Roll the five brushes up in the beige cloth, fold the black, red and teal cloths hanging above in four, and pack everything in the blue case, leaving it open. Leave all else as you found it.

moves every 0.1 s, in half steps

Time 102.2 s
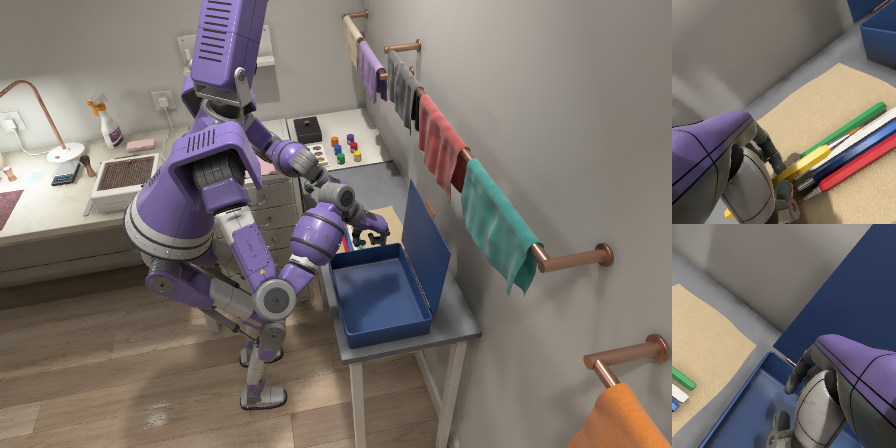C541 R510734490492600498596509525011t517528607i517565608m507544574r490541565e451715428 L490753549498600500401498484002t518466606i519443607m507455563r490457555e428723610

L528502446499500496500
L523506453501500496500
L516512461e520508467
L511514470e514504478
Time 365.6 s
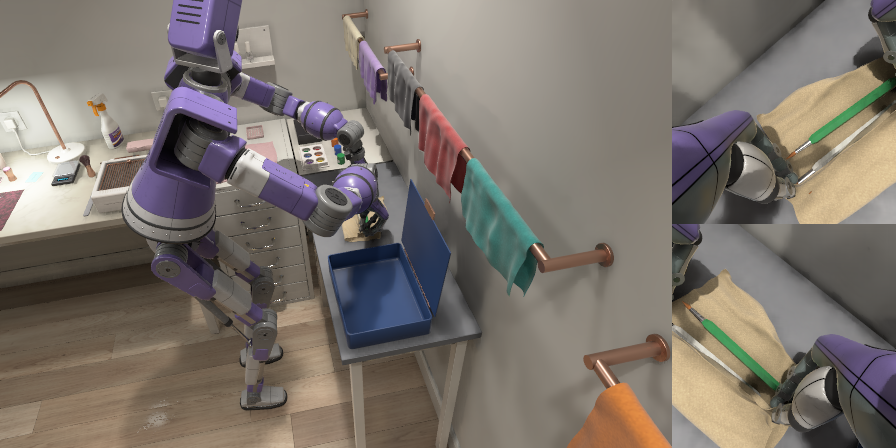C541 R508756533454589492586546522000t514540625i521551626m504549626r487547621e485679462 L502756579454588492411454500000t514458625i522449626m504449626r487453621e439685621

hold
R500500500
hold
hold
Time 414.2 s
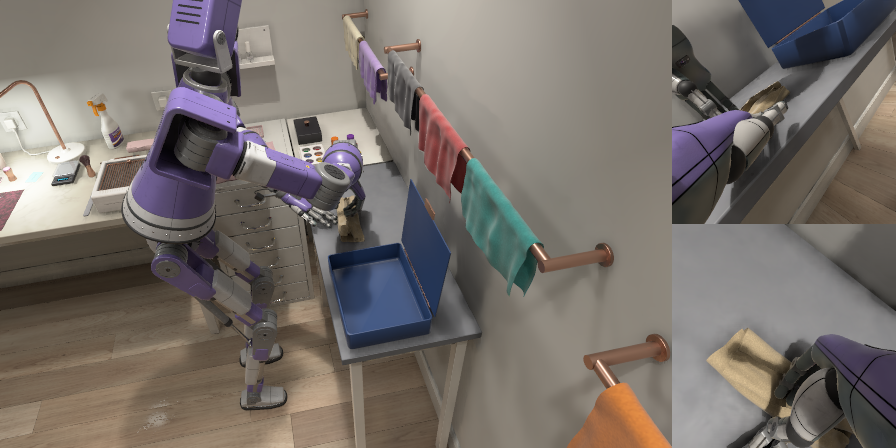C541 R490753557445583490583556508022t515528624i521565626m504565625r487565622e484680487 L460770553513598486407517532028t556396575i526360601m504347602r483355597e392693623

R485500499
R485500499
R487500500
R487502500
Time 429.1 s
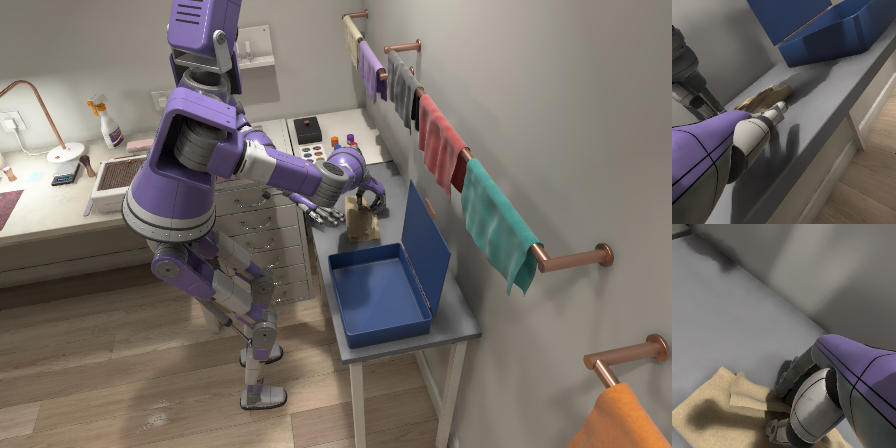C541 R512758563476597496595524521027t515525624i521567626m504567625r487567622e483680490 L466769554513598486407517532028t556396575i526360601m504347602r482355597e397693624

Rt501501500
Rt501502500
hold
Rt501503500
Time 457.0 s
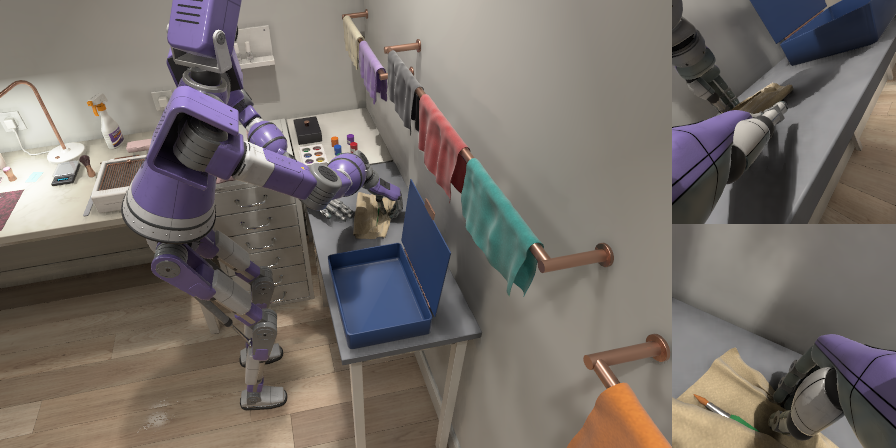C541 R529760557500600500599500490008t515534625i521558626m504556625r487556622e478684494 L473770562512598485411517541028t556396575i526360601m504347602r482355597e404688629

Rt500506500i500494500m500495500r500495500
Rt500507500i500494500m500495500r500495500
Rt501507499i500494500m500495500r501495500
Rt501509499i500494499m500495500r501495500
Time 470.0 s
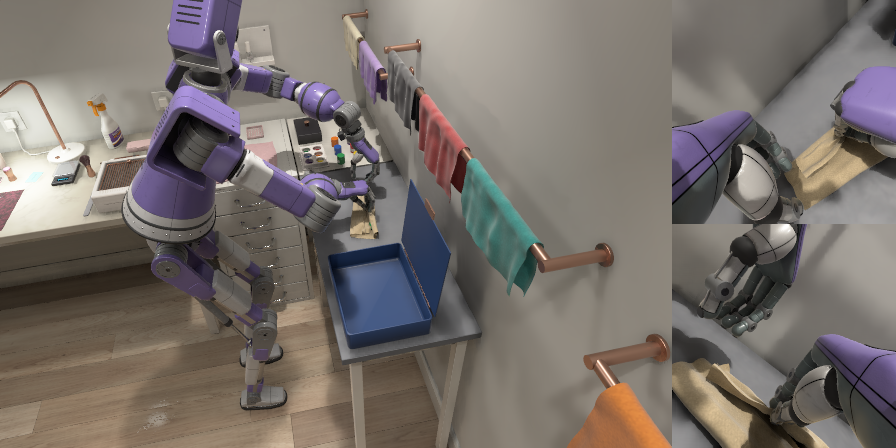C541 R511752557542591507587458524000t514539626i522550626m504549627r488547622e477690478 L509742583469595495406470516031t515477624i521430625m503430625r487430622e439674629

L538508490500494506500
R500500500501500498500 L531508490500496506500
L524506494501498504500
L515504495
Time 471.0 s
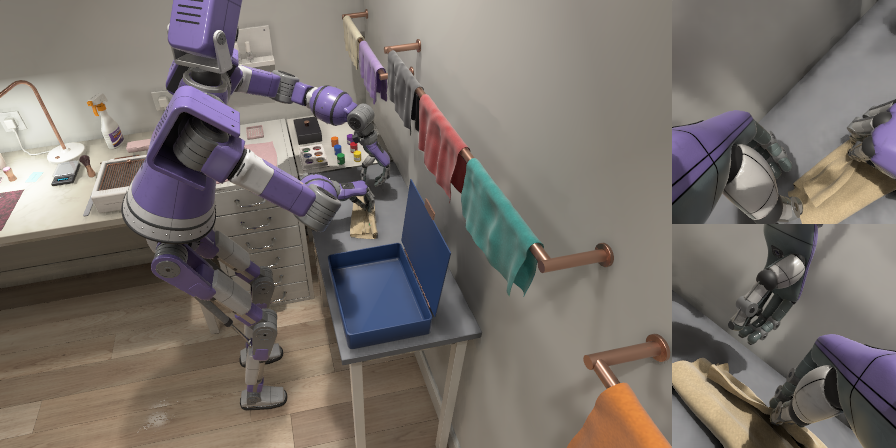C541 R511753557543590507587456524000t514539626i522550626m504549627r488547622e477689479 L516744581465593494407466513031t515476624i521430625m504430625r487431622e446675623

L504508495499498508500t500494499i500503500m500501500
L507516492499498515500t500498500i500502500m500502500
L509524488500498519500t500498500i500501500m500501500
L509528486498496523500t500495499i500502500m500502500
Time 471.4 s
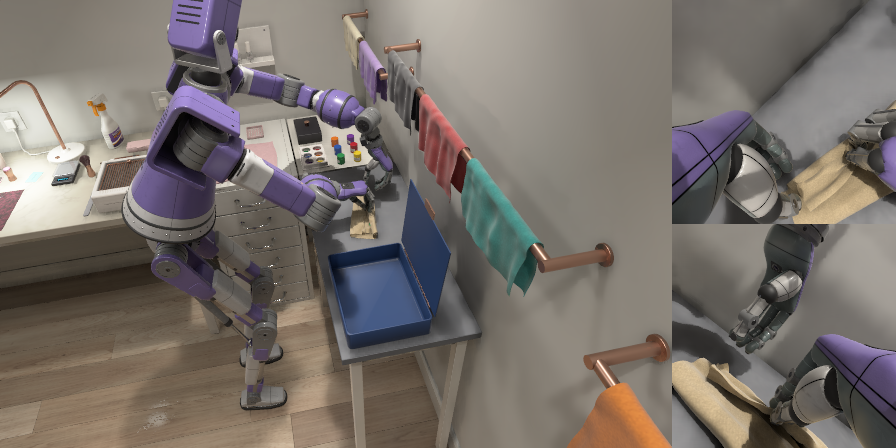C541 R511753557543590507587456524000t514539626i522550626m504549627r488547622e477689479 L517748579454589492411455512025t515472624i521433625m504432625r487433622e451677619

L507528486498498523500t499500500i500501500m499500500
L504524489498498516500t500496499i500503499m500501500
L499520491498498510500t500503500i501500500m500501500
L496518494i500499500
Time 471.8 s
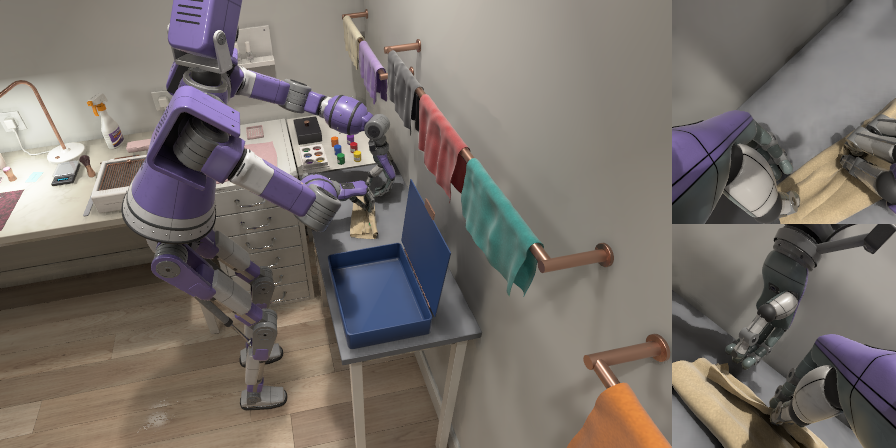C541 R511753557543590507587456524000t514539626i522550626m504549627r488547622e477689479 L517752576445583490417446511022t515471624i521434625m504433625r487433622e456678611

L492516497t500503501
L492514497
L492512497
L494510498
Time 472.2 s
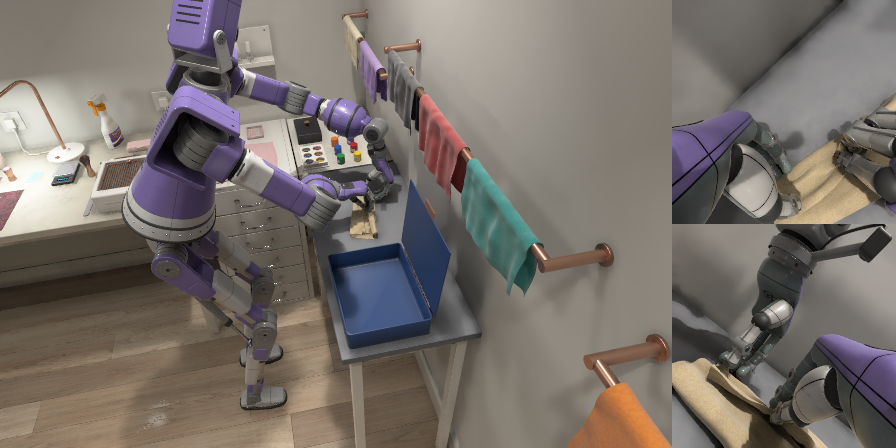C541 R511753557543590507587456524000t514539626i522550626m504549627r488547622e477689479 L516755576445583490416446511024t515473624i521433625m504433625r487433622e456680610

L496506499
hold
hold
hold
L498502499t500495500i500503500m500504500r500506500
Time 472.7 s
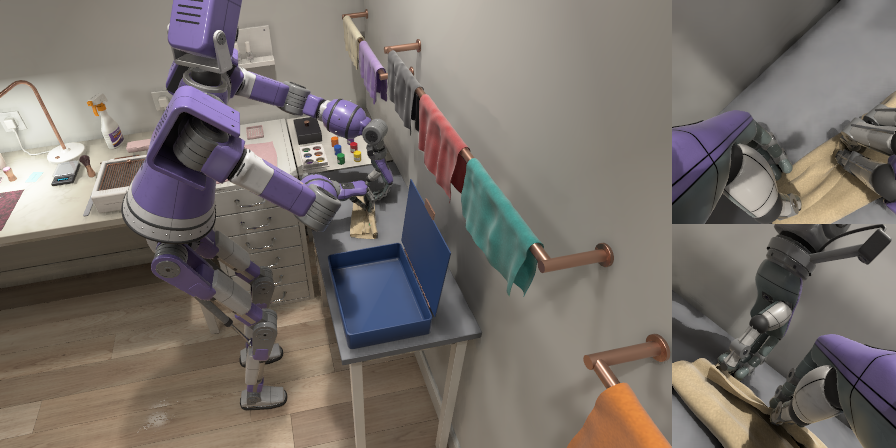C541 R511753557543590507587456524000t514539626i522550626m504549627r488547622e477689479 L515755576445583490416446511024t515472624i521433625m504433625r487434622e455680610

L496502501
L496504501t500495500i500504500m500504500r500506500
L496504501t500495500i500504500m500504500r500506500
Lt500495500i500504500m500504500r500506500
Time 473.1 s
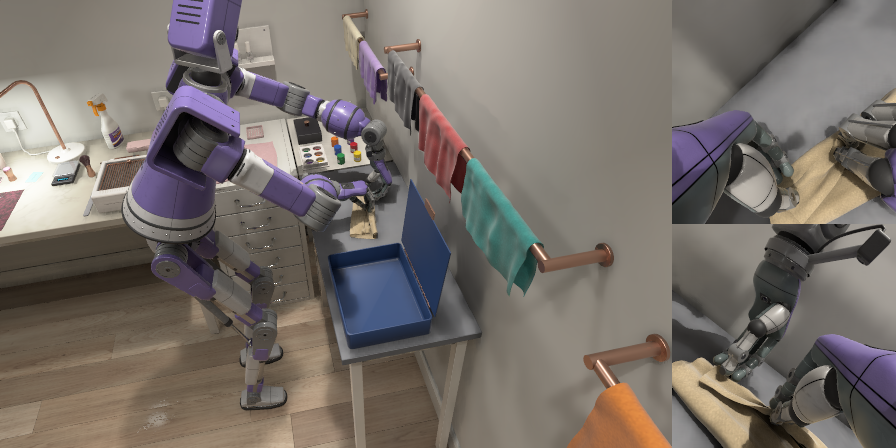C541 R511753557543590507587456524000t514539626i522550626m504549627r488547622e477689479 L514756576445583490416446511012t515466625i521439625m504439625r487442622e455680611

Lt500495500i500504500m500504500r500506500
Lt500495500i500504500m500504500r500506500
Lt500495500i500504500m500504500r500506499
Lt500495500i500504500m500505500r500506499
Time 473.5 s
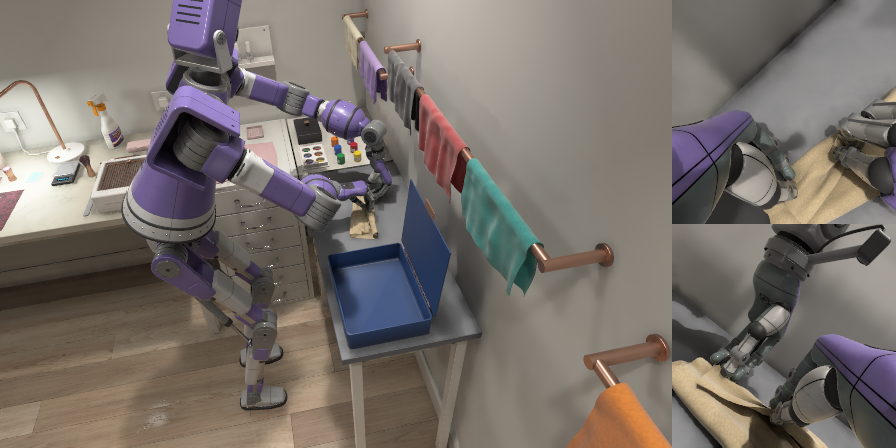C541 R511753557543590507587456524000t514539626i522550626m504549627r488547622e477689479 L514756576445583490416446511001t515460625i521443625m504444625r487450622e455680611

Lt500494500i500504500m500505500
Li500504500m500505500
Lt500495499i500505500m500505500
Lt500496499i500506499m500505500
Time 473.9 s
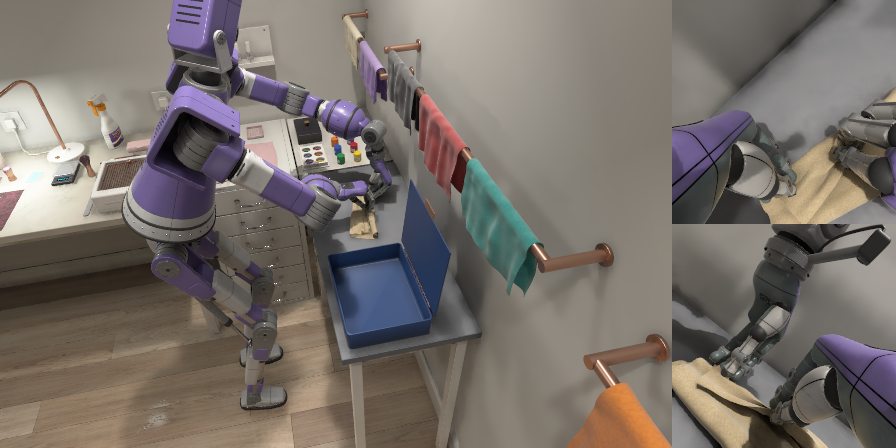C541 R511753557543590507587456524000t514539626i522550626m504549627r488547622e477689479 L514756576445583490416446511000t515457625i521446626m504450626r487453621e455680611

Li500507498
Li500504499m500501499
Lt500492497i499505498m500502498
hold
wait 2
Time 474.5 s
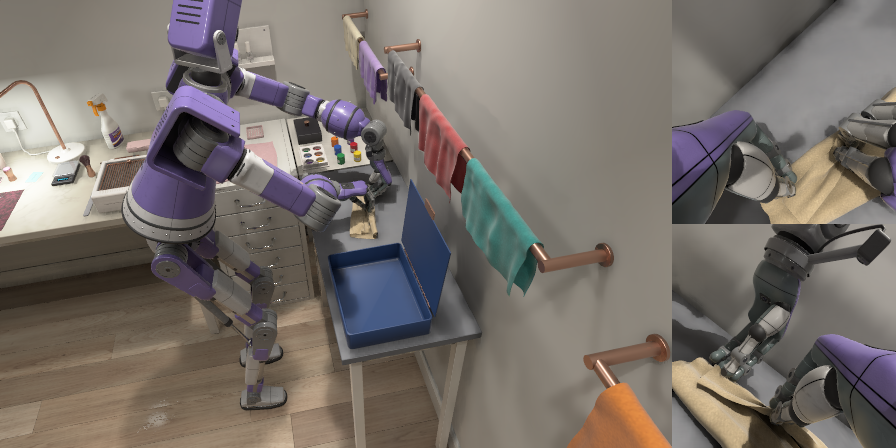C541 R511753557543590507587456524000t514539626i522550626m504549627r488547622e477689479 L514756576445583490416446511000t515457625i521448626m504451625r487453621e455680611

hold
hold
L499498502
L497496501501500498500
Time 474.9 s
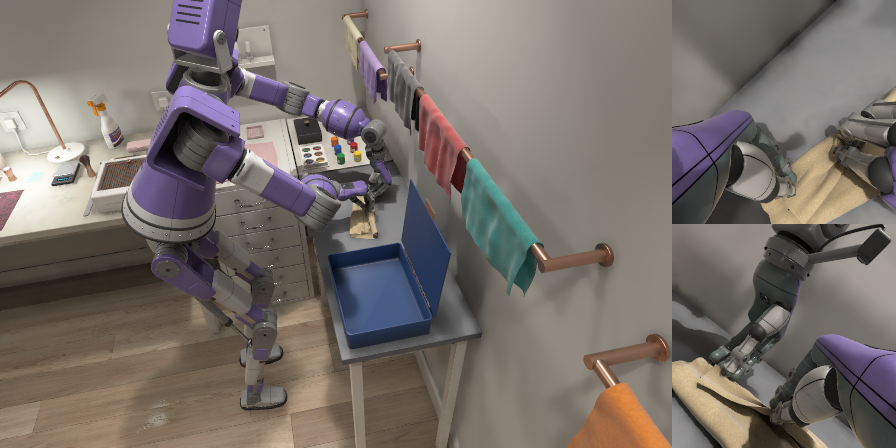C541 R511753557543590507587456524000t514539626i522550626m504549627r488547622e477689479 L514756576445583490416446511000t515457625i521448626m504451625r487453621e455680611

L497492501503500492500
L496490501502500488500
L494488500503500486500
L493488502502500488500t501497499i500503499m500499500r500496500
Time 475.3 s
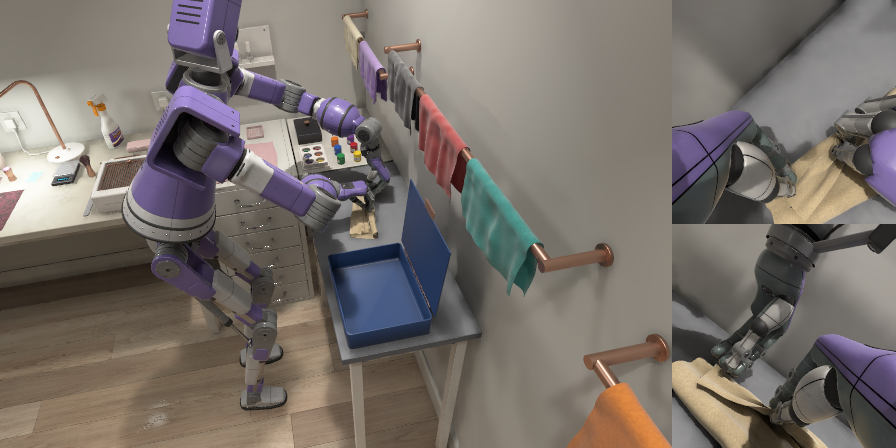C541 R511753557543590507587456524000t514539626i522550626m504549627r488547622e477689478 L514754576452588492412453510000t515457625i521448626m504451625r487453621e451680615

L493488502502500488500t500498499
L494490500500500487500e484492522
L496492501502500490500t500496498
L498494499500500494500i500504499
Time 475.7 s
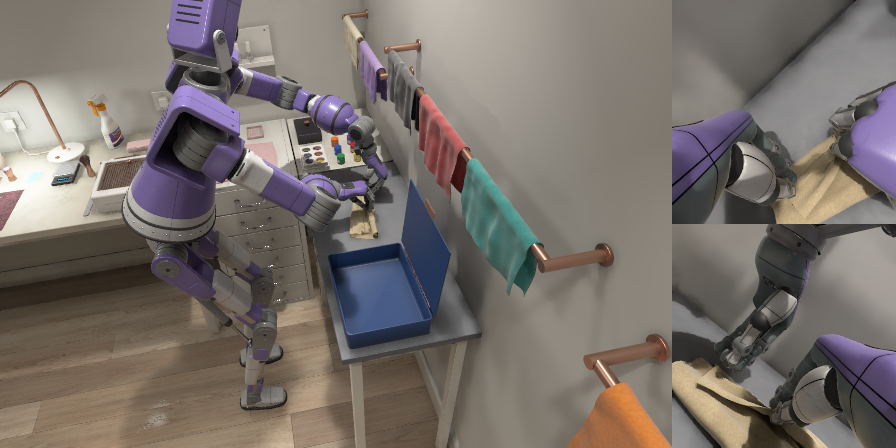C541 R511752557543590507587456524000t514539626i522550626m504549627r488547622e477689479 L513752576459591493409460510000t515458625i521448626m504450625r487449621e448679619

Lt501495499
Lt501495499
Li499503499
Lt500496499
hold
hold
Li500503499
Lt501497499
Li500502499
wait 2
Lt500496498i500503499
Li499504499
Lt500495499
Lt501495499
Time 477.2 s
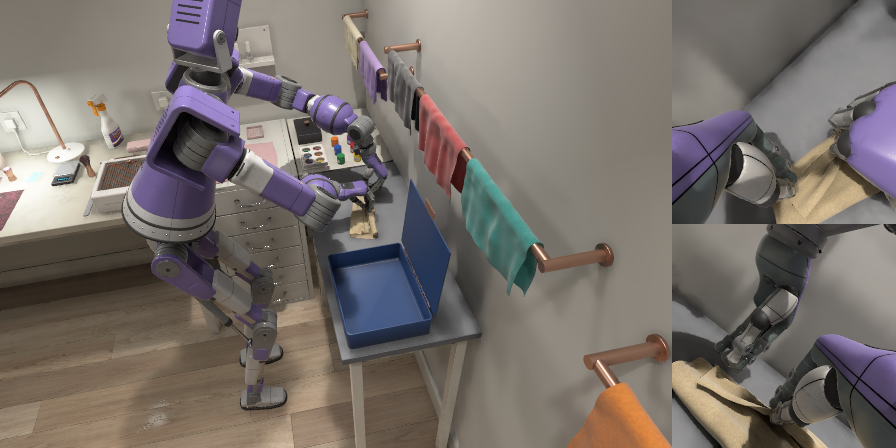C541 R511753557543590507587456524000t514539626i522550626m504549627r488547622e477689479 L513752576460591493409460510000t514458625i521448626m504450625r487449621e448679619

Lt501495499
Lt501497499i500502499
hold
hold
Li500503499
Lt500496498
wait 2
Lt501495499i500504499
Lm500501499
hold
Lt500497499i499503499
Li499502499
R498500499 L500498500501500498500t500502500i500498500m500496501r500496501
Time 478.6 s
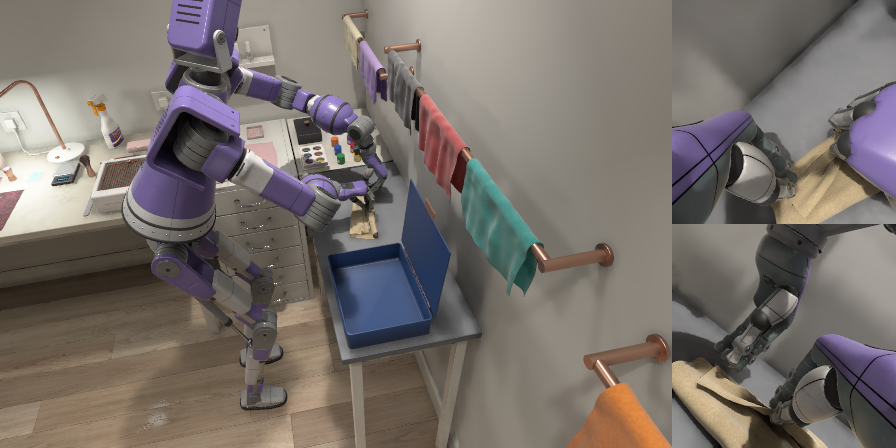C541 R511753557543590507587456524000t514539626i522550626m504549627r488547622e477689479 L513752576460591493409460510000t514458625i521448626m504450625r487449621e448679620

R497502501 L499494502t500509500i500491500m500490501r500490501
R496506501 L497490501501500496500t501513500i500489500m500486501r501491499
R493508502 L497488503502500494500i500489500m500489500r500491499
R491508501 L497486503501500492500t500506500r500493500
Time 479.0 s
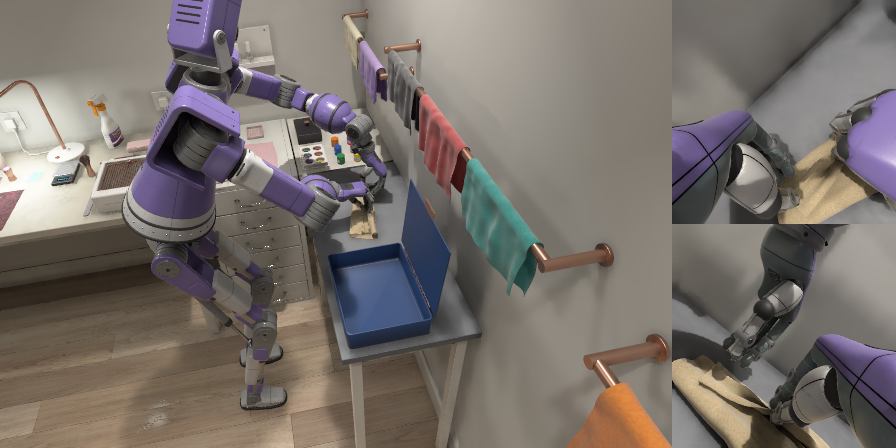C541 R510754557543590507587456524000t514539626i522550626m504549627r488547622e477690479 L513750576462592494408463510017t515469625i521437626m504437626r488439621e446678621

R491506501 L497486503501500492500
R494506500 L497490501
L497496501501500498500
hold
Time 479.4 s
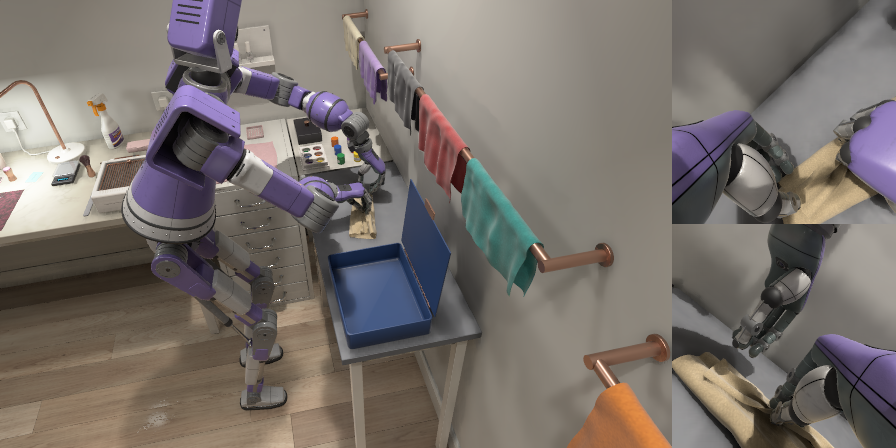C541 R509755557543590507587456524000t514539626i522550626m504549627r488547622e476691479 L512748577466594494406466509021t515471625i521434626m504435626r488434621e445677623

R500500500
L500500500
hold
Rt501515495
Rt501509497i499498499m500500498r499505500
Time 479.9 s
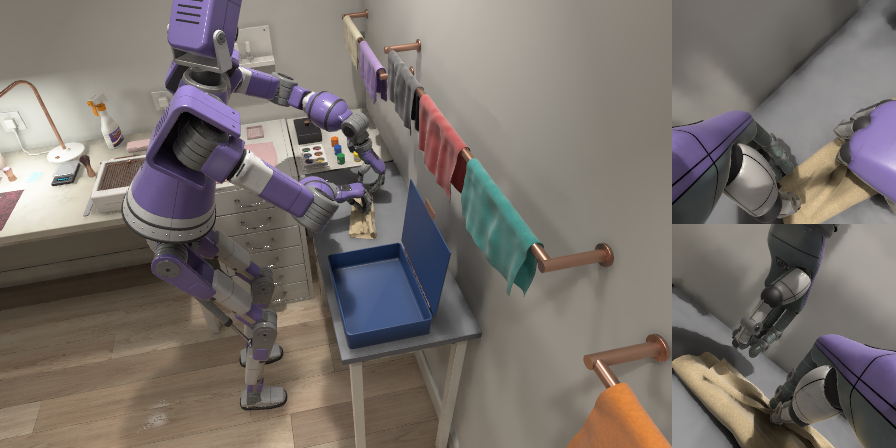C541 R509755557543590507587456524000t514539626i522550626m504549626r488547622e476691479 L512748577466594494406466509021t515471625i521434626m504435626r488434621e445677623

Rt501498498i499507500m500509499r499511500
Rt501492498i499512500m500514500r500513501
Rt501490499i500514500m500513500r501509500
Ri500508500m500507500r500507500
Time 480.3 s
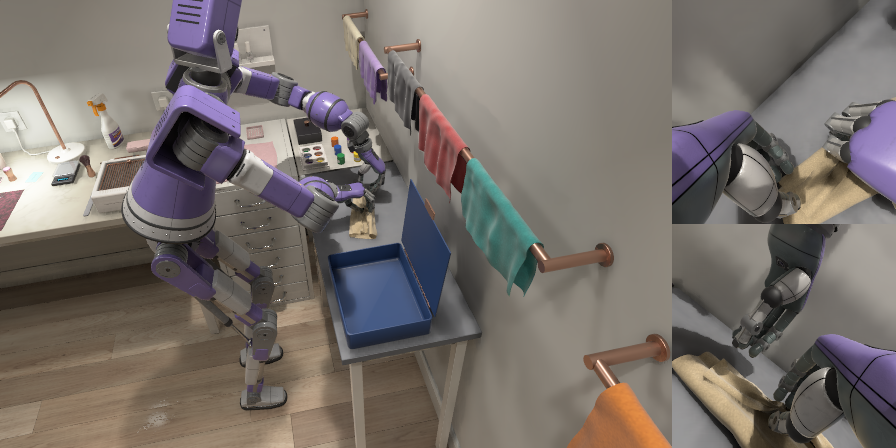C541 R509755557543590507587456524016t515532624i521563626m504563626r488560622e476691479 L512748577466594494406466509021t515471625i521434626m504435626r488434621e445677623

Rt500497500m500502500
Ri500499500
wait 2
R498498499
hold
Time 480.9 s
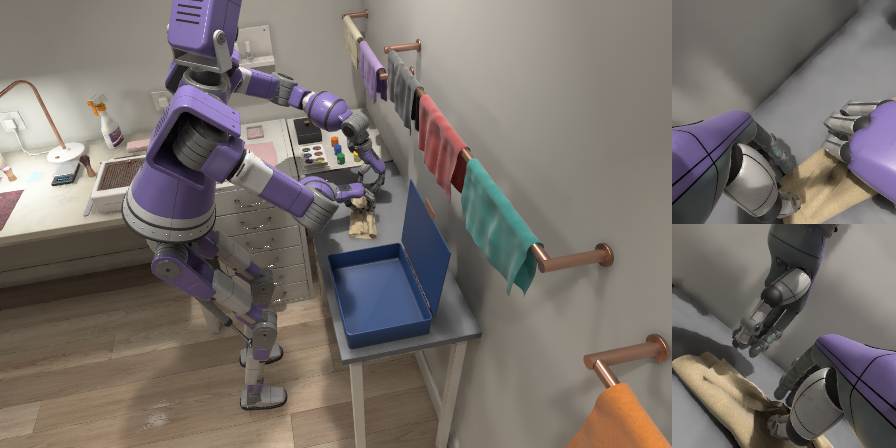C541 R509755557543590507587456524018t515530624i521563626m504564626r487564622e476691479 L512748577466594494406466509021t515471625i521434626m504435626r488434621e445677623

R500496500
R500494500
R498490499
R499486497
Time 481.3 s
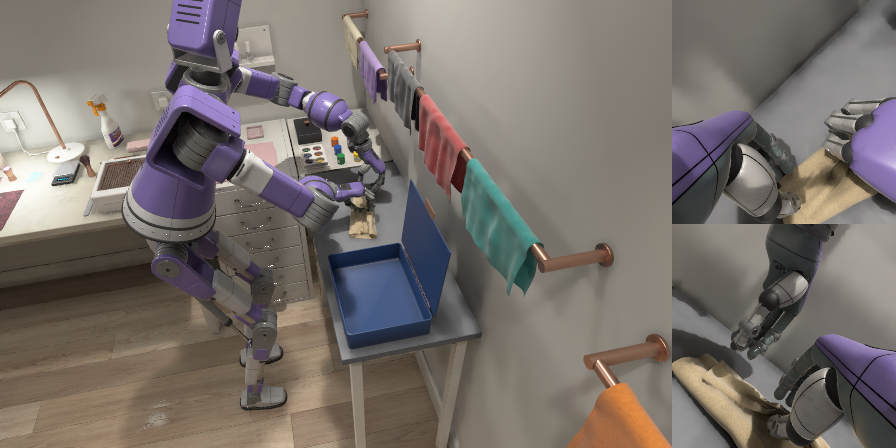C541 R509754557543590507587456524018t515530624i521563626m504564626r487564622e476691479 L512748577466594494406466509021t515471625i521434626m504435626r488434621e445677623

R499480496499500502500
R499476491499498504500
R501476485497496508500
R504478478495494513500e524472468
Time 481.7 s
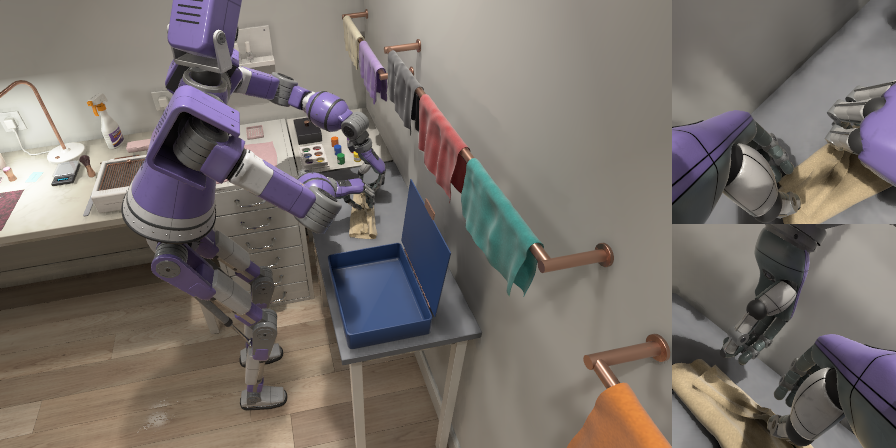C541 R508749555541591507587459526018t515530624i521563626m504564626r487564622e478689475 L512748577466594494406466509021t515471625i521434626m504435626r488434621e445677623

R508478473494492521500
R510480465492490527500
R512480462491488531500
R511482464491488531500
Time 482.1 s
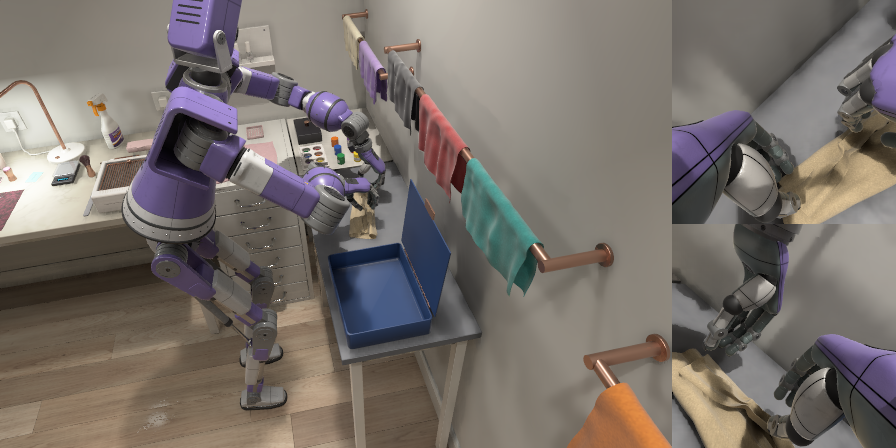C541 R509746550527596505591473532018t515530624i521563626m504564626r487564622e484681466 L512748577466594494406466509021t515471625i521434626m504435626r488434621e445678623

R512484466491490531500e522452461
R511490474493494531500e520458473 L500500500501500498500
R512496479495496532500e517464483 L499500497501500496500
R512502483495498532500 L497502497502500494500
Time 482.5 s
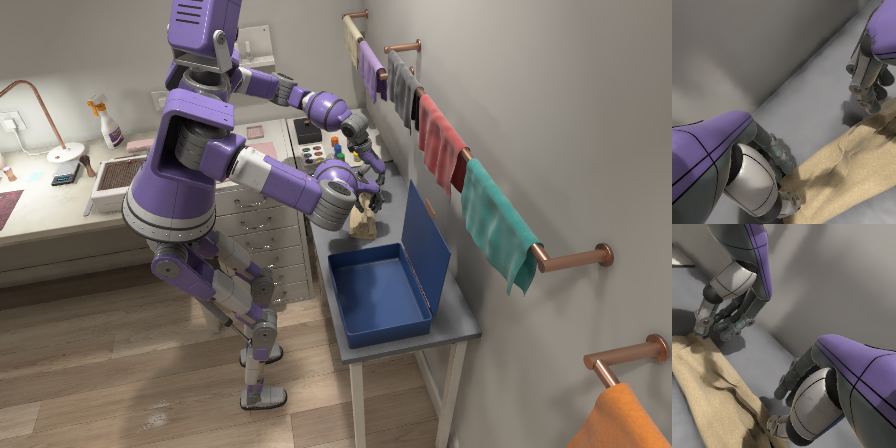C541 R511743543502600500592498539018t515530624i521563626m504564626r487564622e488673460 L512748577467594494406467509021t515471625i521434626m504435626r488434621e444678623

R516500486495500532500 L498502495501498492500
R515502488493500531500 L496506494502498490500
R512502490494500530500 L498504493502498488500
R512502491496500528500 L498504493502498488500
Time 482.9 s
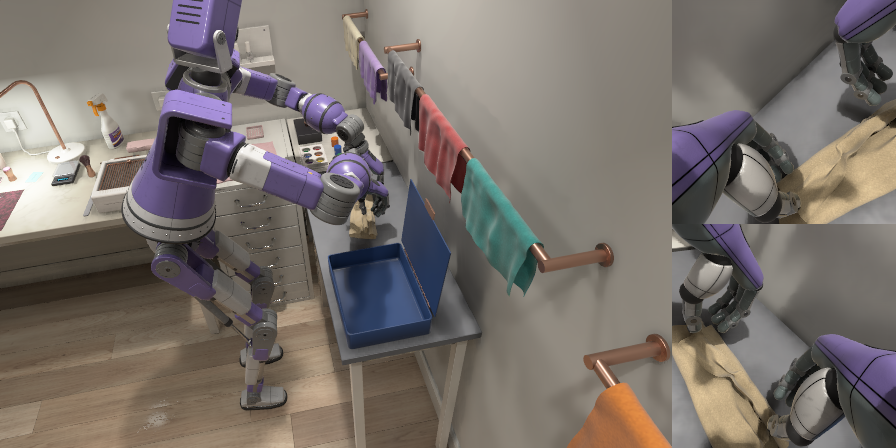C541 R513744540480598496590520539018t515530624i521563626m504564626r487564622e490668460 L512749576474596495404474508021t515471625i521434626m504435626r488434621e442679624

R510504491498500525500 L496504492502498488500
R507502492498500518500 L496504492502498490500
R504500495498500512500 L498502493503498491500
R503500499 L499502497502498494500
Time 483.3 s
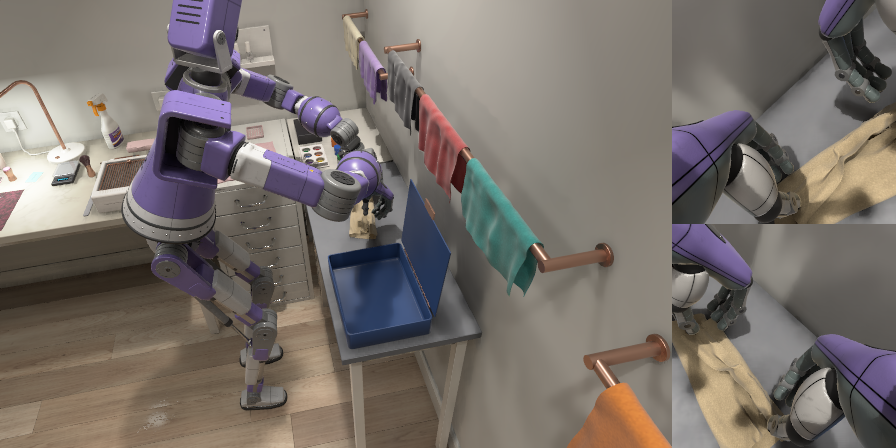C541 R514744538467594495586533539018t515530624i521563626m504564626r487564622e490667461 L512750574481598497402481506021t515471625i521434626m504435626r488434621e440680624

L499502497501498496500
hold
hold
hold
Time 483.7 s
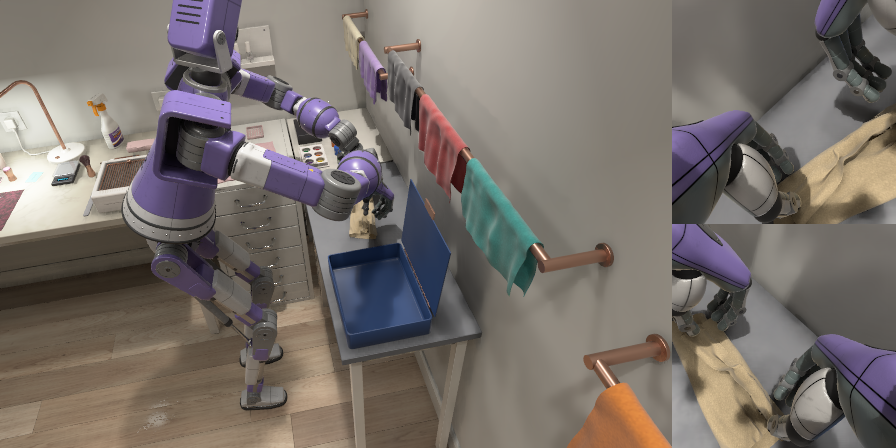C541 R514744538466594494586533539018t515530624i521563626m504564626r487564622e490667461 L511750574483598497402483505021t515471625i521434626m504435626r488434621e439681624

L499504502501500498500
L499508504501498496500
L498516506502496494500
L498520506500496494500
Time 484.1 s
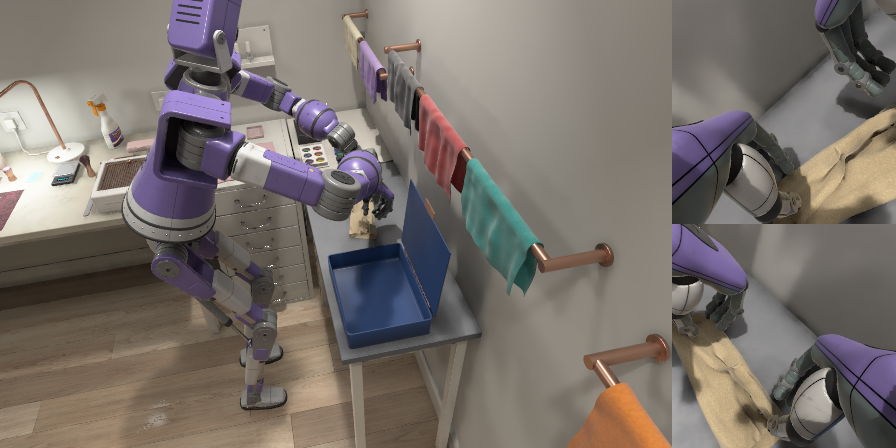C541 R514744538466594494586533539018t515530624i521563626m504564626r487564622e490667461 L511752575485599498401485503021t515471625i521434626m504435626r488434621e438682624

L499520504500496494500
L499518504
L499514502
L499512502
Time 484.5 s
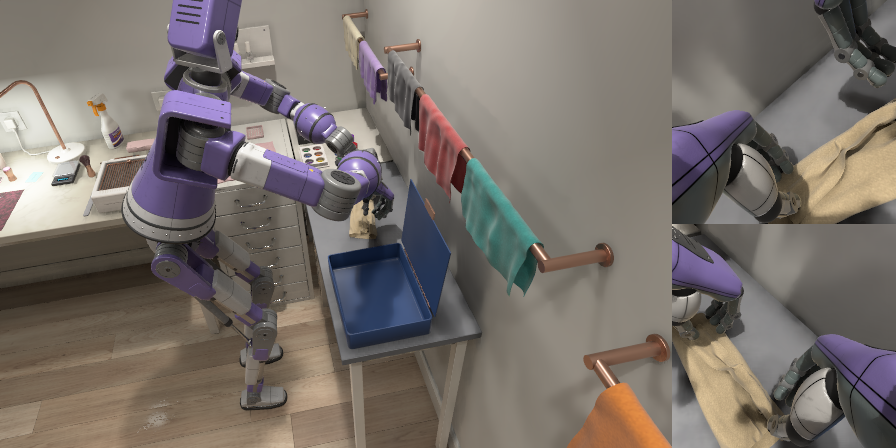C541 R514744538466594494586533539018t515530624i521563626m504564626r487564622e490667461 L511755575488599497401488502021t515471625i521434626m504435626r488434621e437684624

L498510499
L498508499
hold
hold
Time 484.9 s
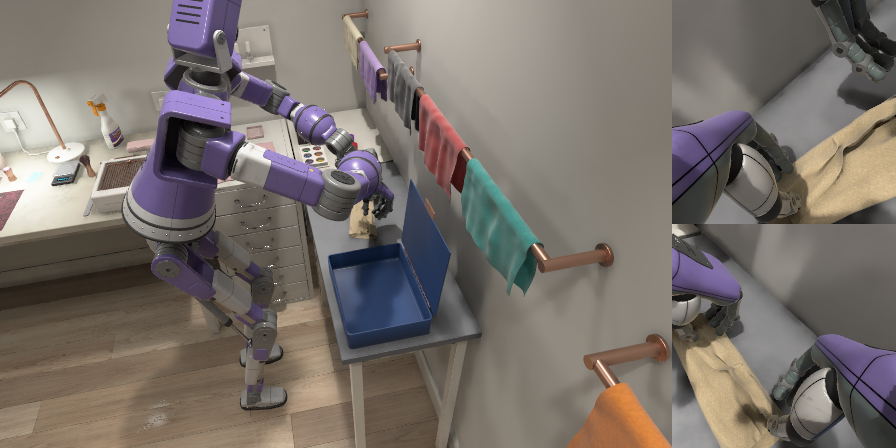C541 R514744538466594494586533539018t515530624i521563626m504564626r487564622e490667461 L511757575488599497401488502021t515471625i521435626m504435626r488434621e437684623

hold
Lt500494500i500507500m500506500r500505500
L497500501
L496500501t500494500i500507500m500506500r500505500
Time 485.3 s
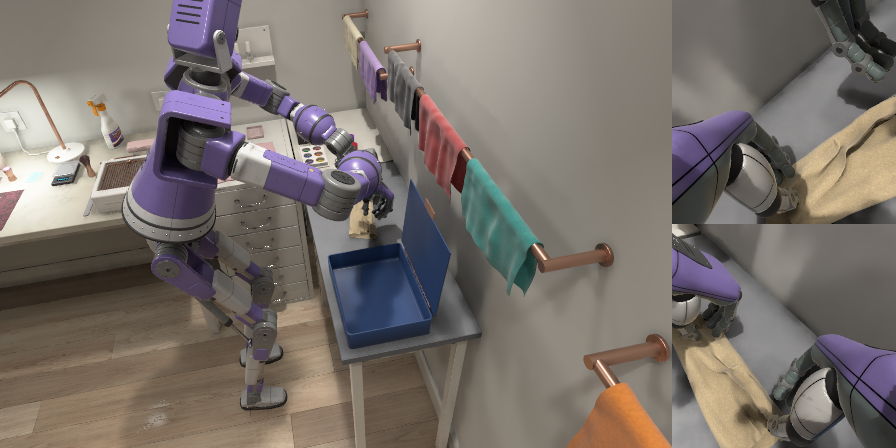C541 R514744538466594494586533539018t515530624i521563626m504564626r487564622e490667461 L511757575488599497401488502011t515466625i522440626m504440626r488438622e436684623

L496500501t500495500i499508500m500506500r500505500
L496500499t500495500i499507500m500506500r500505500
L496500501t500495500i500509499m500506500r500505500
L496500501t500494500i500508498m500506500r500505500
